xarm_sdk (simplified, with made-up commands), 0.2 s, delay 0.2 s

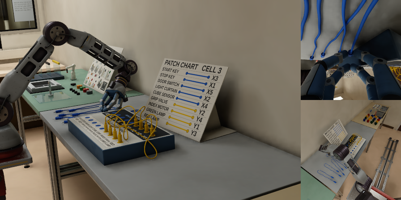R 767 -151 48, -63 -42 -65, 52 -85 4, 9, tips 18 -13 147, 18 12 147, -18 4 148, -18 -8 148. Base. Camera 219 -1824 510, 41 88 -23, 90 -43 -6
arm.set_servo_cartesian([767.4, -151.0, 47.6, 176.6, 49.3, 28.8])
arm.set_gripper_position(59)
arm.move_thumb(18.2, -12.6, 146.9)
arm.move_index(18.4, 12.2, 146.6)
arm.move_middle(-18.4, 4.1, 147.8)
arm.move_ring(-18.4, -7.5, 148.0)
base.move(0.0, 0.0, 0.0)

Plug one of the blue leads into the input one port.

arm.set_servo_cartesian([762.8, -153.0, 84.7, 174.5, 32.1, 25.1])
arm.set_gripper_position(0)
arm.move_thumb(18.2, -8.6, 145.5)
arm.move_index(18.4, 6.6, 144.4)
arm.move_middle(-18.4, -5.0, 143.8)
arm.move_ring(-18.4, 1.5, 144.5)
